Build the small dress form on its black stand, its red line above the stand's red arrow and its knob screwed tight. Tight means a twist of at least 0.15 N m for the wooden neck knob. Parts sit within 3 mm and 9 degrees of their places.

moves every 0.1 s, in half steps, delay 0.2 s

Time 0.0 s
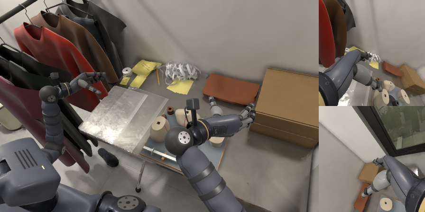C550 R538633357531529591594506466096t515488623i521606624m504606625r487607622l472604602e533662265 L409667431592539501500502400096t515512623i521394624m504394625r487393622l472396602e340722381

hold
R500496500 L500496500
R500490500e500490500 L500490500e500490500
R500480500e500480500 L500480500e500480500
R498468499e500468500 L501470498e499468497
R498458499e500460500 L499460497e500460500
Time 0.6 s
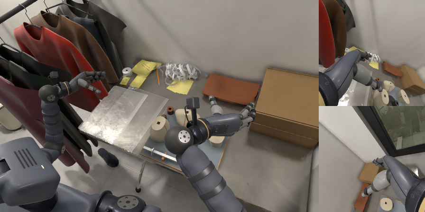C550 R538631357531529591594506466096t515488623i521606624m504606625r487607622l472604602e533660265 L410665431592539501500502400096t515512623i521394624m504394625r487393622l472396602e340720381

R500450500e499452502 L498450499e501454503
R500448500e499450502 L500446500e503450505
R500450500e499452502 L500450500e501450504
R500458500e500458500 L500460500e500458500
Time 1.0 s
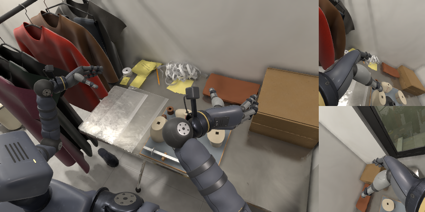C550 R538621357531529591594506466096t515488623i521606624m504606625r487607622l472604602e533650265 L409654431592539501500502400096t515512623i521394624m504394625r487393622l472396602e340710382

R500460500e500460500 L500460500e500460500
R498458499e500460500 L500458500e500458500
R498456499e500458500 L500456500e500456500
R498456499e500456500 L498456499e500456500
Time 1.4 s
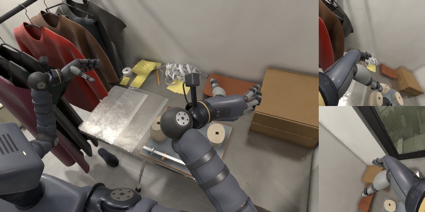C550 R538612357531529591594506466096t515488623i521606624m504606625r487607622l472604602e533641265 L410645431592539501500502400096t515512623i521394624m504394625r487393622l472396602e340701382

R500458500e500458500 L498458499e500458500
R500462500e500462500 L500462500e501462498
R500460500e500460500 L500460500e500460500
R500460500e500460500 L500460500e500460500
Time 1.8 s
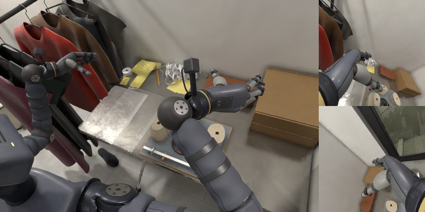C550 R538603357531529591594506466096t515488623i521606624m504606625r487607622l472604602e533632265 L409636431592539501500502400096t515512623i521394624m504394625r487393622l472396602e340692382

R500458500e499460502 L500460500e500460500
R498462499e501462503 L500462500e499462497
R500460500e500458500 L500458500e498458499
R500456500e500456500 L500456500e500456500
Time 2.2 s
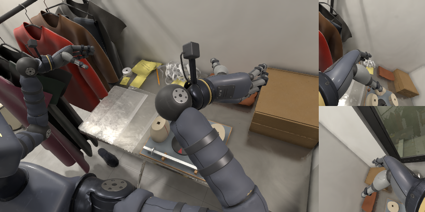C550 R538594357531529591594506466096t515488623i521606624m504606625r487607622l472604602e533623265 L410628431592539501500502400096t515512623i521394624m504394625r487393622l472396602e340683382

R500454500e499454502 L500454500e502456501
R498456499e499456502 L498456499e500458500
R500458500e500458500 L498460499e498460499
R500462500e500462500 L500462500e499462497
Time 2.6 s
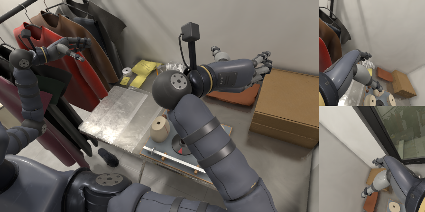C550 R538585357531529591594506466096t515488623i521606624m504606625r487607622l472604602e533614265 L410618431592539501500502400096t515512623i521394624m504394625r487393622l472396602e340674382

R500468500e502466501 L500468500e500466494
R498476499e502474501 L500478500e498474493
R500488500e500486500 L500488500
R500496500 L500496500
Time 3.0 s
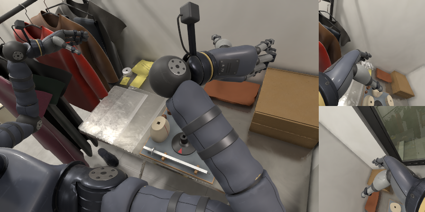C550 R537578357531529591594506466096t515488623i521606624m504606625r487607622l472604602e533607265 L409612431592539501500502400096t515512623i521394624m504394625r487393622l472396602e340667381

hold
hold
hold
hold
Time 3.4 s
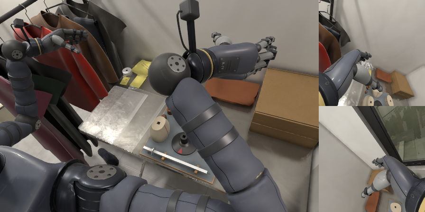C550 R538578357531529591594506466096t515488623i521606624m504606625r487607622l472604602e533606265 L410611431592539501500502400096t515512623i521394624m504394625r487393622l472396602e340666381

B502500495
B507500483
B515500466
R506502502 L505502504 B522499451
L509502505 B527499439
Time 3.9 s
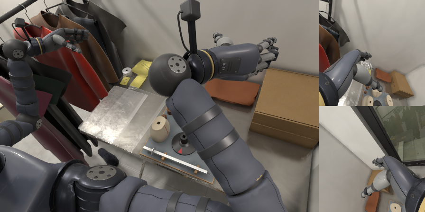C550 R539577354534528590593506463096t515488623i521606624m504606625r487607622l472604602e532606262 L414611432592539498497502400096t515512623i521394624m504394625r487393622l472396602e345666386

R506502502 B529498432
B531498429
L499498496 B530498431
B528498438
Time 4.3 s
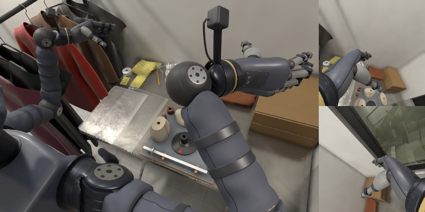C550 R556578335552529581583506445096t515488623i521606624m504606625r487607622l472604602e529607247 L450612438589539478476501403096t515512623i521394624m504394625r487393622l472396602e370666406

B523499448
B517499462
L496498501 B510499477
R494498498
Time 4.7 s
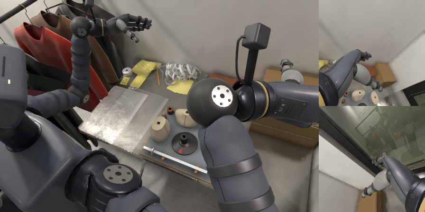C550 R565578320563529572574506433096t515488623i521606624m504606625r487607622l472604602e524607236 L475612437585539466462501408096t515512623i521394624m504394625r487393622l472396602e392666418

R494498500 L490496499
hold
hold
hold
